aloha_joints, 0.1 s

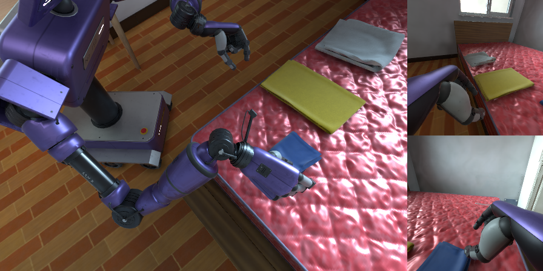R joints 62 31 -21 105 4 -76 82, 1057 -437 528, 57 26 -78, 63 -75 21, 43, tips 26 33 218, 26 130 220, 11 76 130, -17 70 116, -37 68 105. L joints 106 35 -82 128 32 -99 139, 835 111 575, 40 -43 -81, -74 -67 -1, 33, tips 26 -40 218, 27 -123 220, 11 -76 130, -17 -70 116, -37 -68 104. Torso joints 11. Camera 836 -744 1363, -16 48 -86, 99 8 -13
[1.851, 0.616, -1.429, 2.236, 0.557, -1.730, 2.418, 0.20, 0.026, -0.040, 0.218, 0.027, -0.123, 0.220, 0.011, -0.076, 0.130, -0.017, -0.070, 0.116, -0.037, -0.068, 0.104, 1.079, 0.535, -0.365, 1.825, 0.066, -1.325, 1.433, 0.26, 0.026, 0.033, 0.218, 0.026, 0.130, 0.220, 0.011, 0.076, 0.130, -0.017, 0.070, 0.116, -0.037, 0.068, 0.105, 0.011]

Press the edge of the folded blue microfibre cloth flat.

[1.851, 0.616, -1.430, 2.236, 0.556, -1.731, 2.419, 0.20, 0.026, -0.040, 0.218, 0.026, -0.123, 0.220, 0.010, -0.076, 0.130, -0.017, -0.070, 0.116, -0.037, -0.068, 0.103, 1.092, 0.540, -0.360, 1.919, 0.086, -1.433, 1.423, 0.26, 0.026, 0.034, 0.218, 0.026, 0.130, 0.220, 0.010, 0.077, 0.129, -0.017, 0.070, 0.116, -0.037, 0.068, 0.105, 0.011]
